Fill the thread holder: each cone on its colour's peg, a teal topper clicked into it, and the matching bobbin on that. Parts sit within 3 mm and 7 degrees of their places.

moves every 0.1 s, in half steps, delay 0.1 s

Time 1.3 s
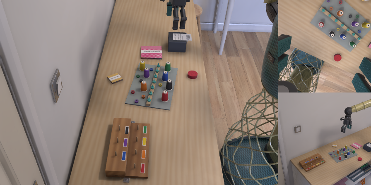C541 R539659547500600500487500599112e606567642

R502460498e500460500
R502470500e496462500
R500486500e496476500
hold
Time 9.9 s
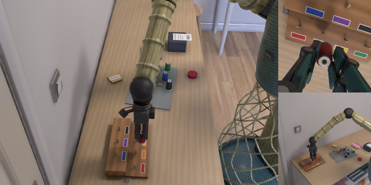C541 R503734451501600500506500600026e541608547

R469516416e506560432
R477526437
R486532462
R494522485
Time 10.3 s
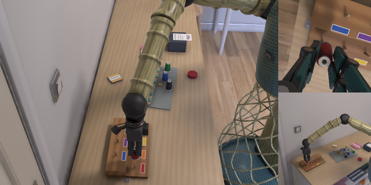C541 R497739435500600500506500600026e542623531

hold
hold
R500498500
R500502498
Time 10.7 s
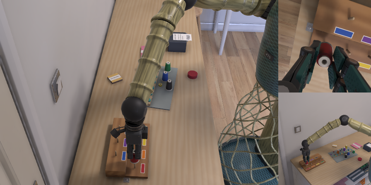C541 R497740434500600499506501600026e542624530

R500520498
R502534498
R502536500
R500530500
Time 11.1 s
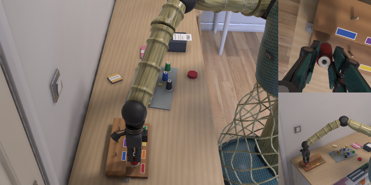C541 R497746434500600499506501600026e542627529

R500528500
R500530500e494524499
R500528500
R500522500
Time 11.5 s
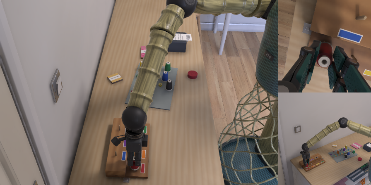C541 R497752434500600499506501600026e541630528

R500510500
hold
hold
R500500500500500500514
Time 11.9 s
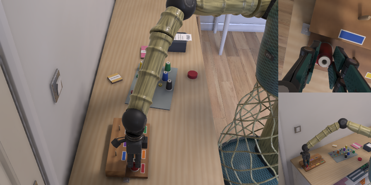C541 R497754434500600499506501600026e541632528

hold
hold
hold
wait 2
R502474502
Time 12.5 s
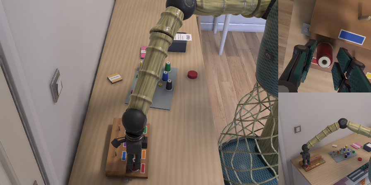C541 R497754434500600499506501600040e541632528

R503450510
R511446544
R523462579e490430569
R529476602e489430583
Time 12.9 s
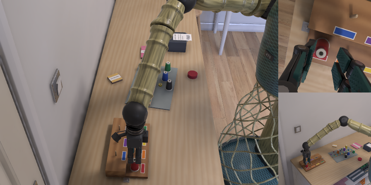C541 R499745440499600499506501600040e540620536

R530490608500500500504e491436583
R532496610e493444580
R532498610
R530500610
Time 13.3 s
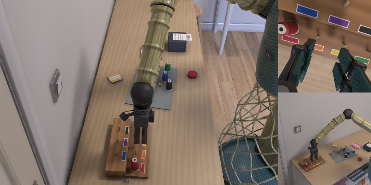C541 R505743463499600499506501600044e539607553

R530502610e502458575
R532502610e501464577
R532502610502500498500
R530500608
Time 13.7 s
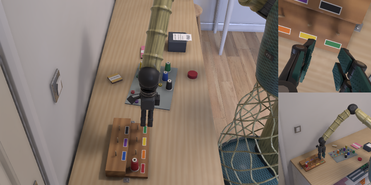C541 R511743487499600499506501600044e541597569

R530500608e512466572
R532500610502500498500e512470576
R532500610e514472572
R530500610e518472570
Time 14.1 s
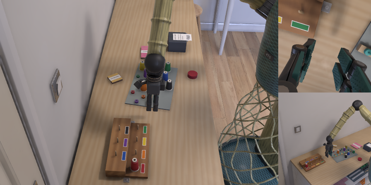C541 R517743507499600499506501600044e543592581

R530500608e521474569
R530500608e521474569
R530500608e522476569
R530502608e524480569
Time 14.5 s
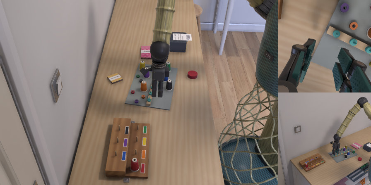C541 R524743531499600499506501600044e547585596

R530502608e526482569
R530500610e530482572
R530502608e530484570
R528506606e529488568
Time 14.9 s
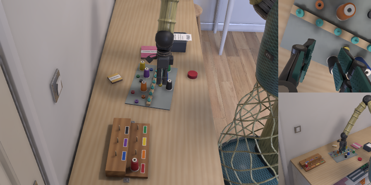C541 R530743555500600499506501600044e553581612

R525508597e528492559
R522514577e518498540
R516520554
R507514527
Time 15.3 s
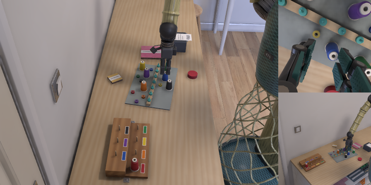C541 R537746577500600499506501600044e559580626

hold
hold
hold
hold
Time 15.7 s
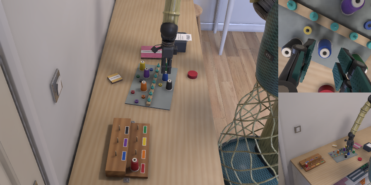C541 R537747579500600500506500600044e559580626

hold
R498498498
hold
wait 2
R500514500
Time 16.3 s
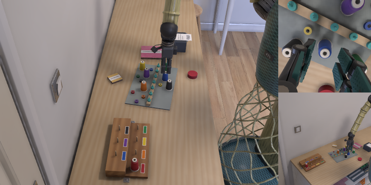C541 R537747579500600500506500600044e559580626

R502528502502500498500
R502534500e476520477
R500530498e478518479
R500520500e484512484
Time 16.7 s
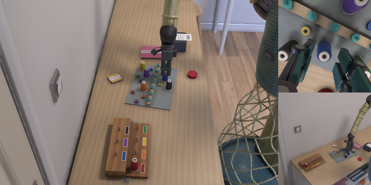C541 R537752579501600501506499600044e555583622

R502512500e489508489
R502506500e496504496
hold
hold
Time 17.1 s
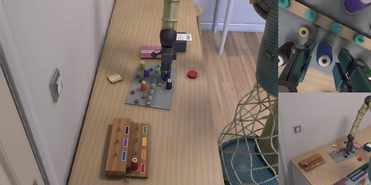C541 R537755579501600501506499600044e553585620

R500500498500500500478
R500500498
hold
hold
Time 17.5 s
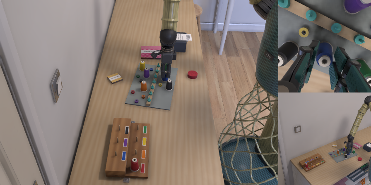C541 R537755579501600501506499600026e553585620

hold
hold
R500474500
R500448496
R494430479e542466539
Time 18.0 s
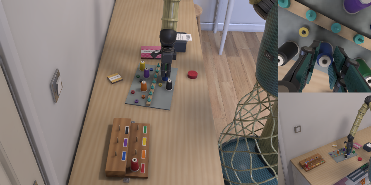C541 R537751579500600501506499600026e557581623

R485426458e535472530
R469440432e514484502
R461460413e491498473
R458478405e475508451
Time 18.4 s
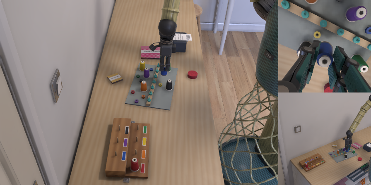C541 R532738568501600501506499600026e560577623

R459486403e468512442
R459494403e466518440
R457496401e467522438
R457498401e469524436
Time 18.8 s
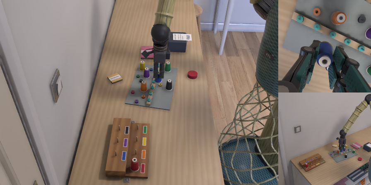C541 R524735550501600501506499600026e555580613

R457496403e471522436
R458496403e471526436
R459496403e473526435
R457498403e475528433
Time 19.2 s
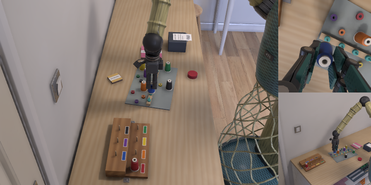C541 R514735526501600501506499600026e547586595

R457498403e477530433
R459498403e479532433
R459496403e481534434
R457496403e483536434
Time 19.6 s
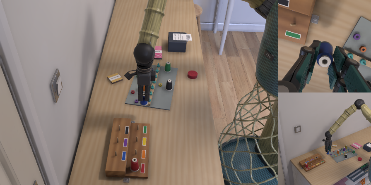C541 R505734505501600501506499600026e542593581

R457496403e485538432
R459498403e488540430
R459498403e488544428
R457496403e490546426
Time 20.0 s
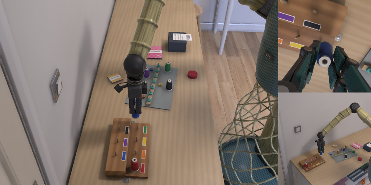C541 R495734484501600501506499600026e539603566

R457496403e494546425
R459498403500500502500e497552423
R459500403e499558421
R458504407
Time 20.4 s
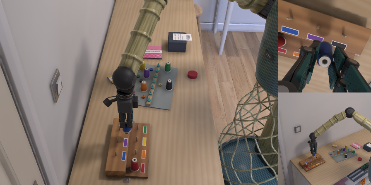C541 R486733462501600501506499600026e538614549

R461506413
R470512430
R479516451
R488512479
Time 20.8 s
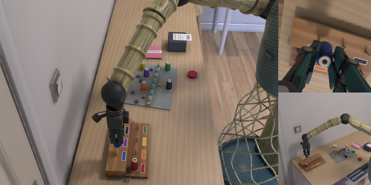C541 R479735447501600501506498600026e539624537

hold
hold
hold
hold
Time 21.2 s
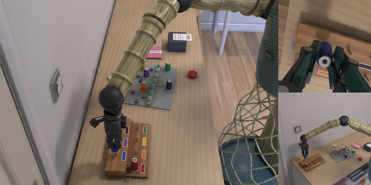C541 R478736444500600501506499600026e539627534

hold
R500508498
R500514498
R500522498
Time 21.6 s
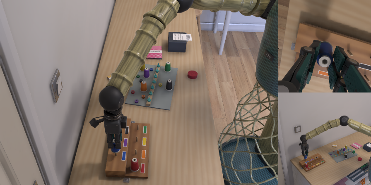C541 R478737444501600501506499600026e539628533

R498524500
R500528500
R500530500e494524501
R500528500
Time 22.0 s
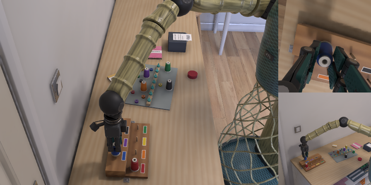C541 R478743444501600501506499600026e538633533

R500522500
hold
hold
hold
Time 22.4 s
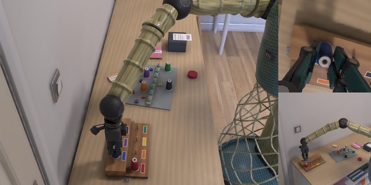C541 R477746444500600501506499600026e538634532

hold
R500502500500500500513
hold
hold
hold
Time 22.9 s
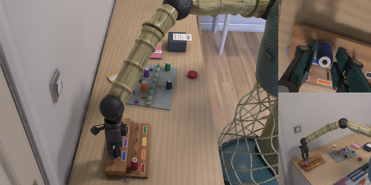C541 R477747444501600501506499600039e538635532

hold
hold
hold
R502476500
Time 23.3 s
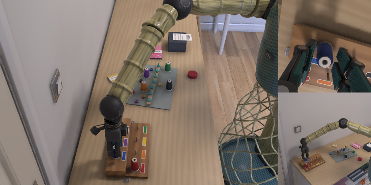C541 R477747444501600501506499600039e538635532

R503450506
R510438533
R517446564500500500505
R522466589e490428585
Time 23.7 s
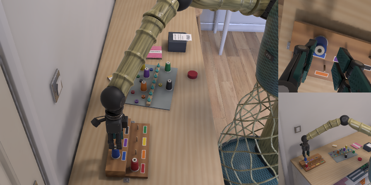C541 R479736451500600501506499600040e538622540

R527488602e490440591
R528502608e492448590
R528508608e496452586
R528510606e499458582
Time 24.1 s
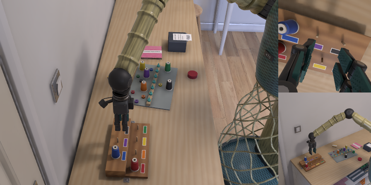C541 R484734470500600501506499600045e537612554

R526510606e501464581
R526510606e503466581
R528512606e505470579
R528510606
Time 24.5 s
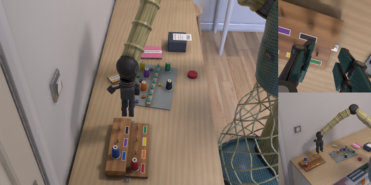C541 R490737493500600501506499600044e537604572

R528510606500500500500
R527510604e511476578
R526510606
R526510606
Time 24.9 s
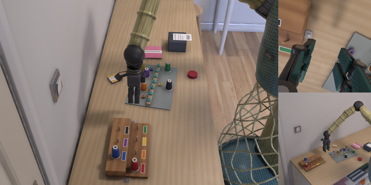C541 R497739518499600500506500600044e540596593

R529510604e518482574
R529512602e518488576
R527512604e518490572
R525514599e521490569
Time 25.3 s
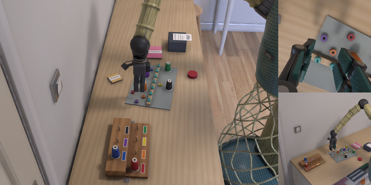C541 R502741538500600500506500600045e543593605

R524518593
R520522571
R515524548
R506516523
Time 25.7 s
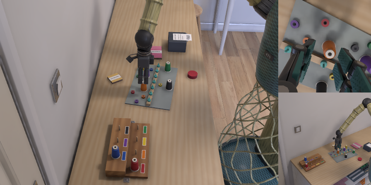C541 R507746556500600500506500600044e547592618

hold
hold
hold
hold
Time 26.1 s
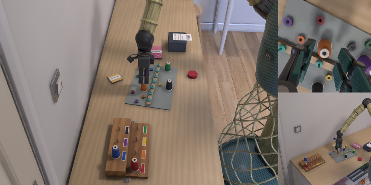C541 R507747558500600500506500600044e547593619

R500514500
R500528500498500500500e488520499
R500532500e484524498
R500528500e487518492
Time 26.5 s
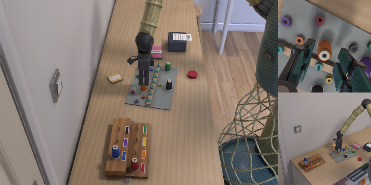C541 R507752558500600500506500600044e545596618

R500520500e489514487
R502514498e493510493
R500506498
hold
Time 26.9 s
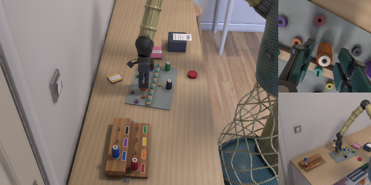C541 R507755558500600500506500600044e543598617

hold
R500498500500500500477
hold
hold
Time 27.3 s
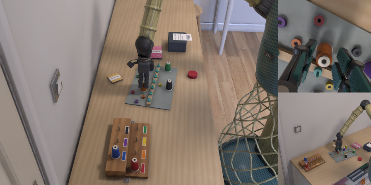C541 R507755558500600500506500600027e543598617

hold
hold
hold
R502474498
R501448492
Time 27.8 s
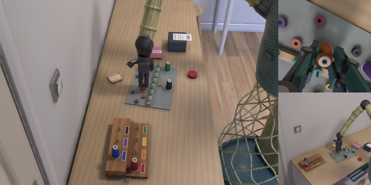C541 R507753558500600500506500600026e544596618

R498434466e520468500
R497438435e511474477
R494456411e496484447
R490472394e486496430
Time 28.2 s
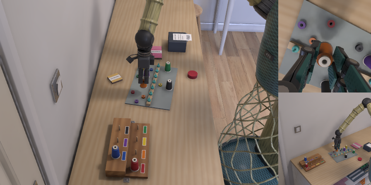C541 R506741546500600500506500600026e547590613

R490486390e481506421
R490492390500500500500e481512417
R492494388e483514418
R492496388e483518418
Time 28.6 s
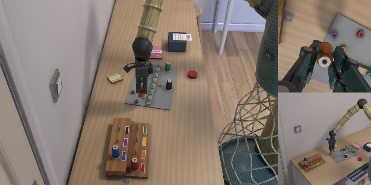C541 R504739525501600501506499600026e544592599

R490496388e487518420
R490496388e489522420
R492496390e491524420
R492494390e493524421
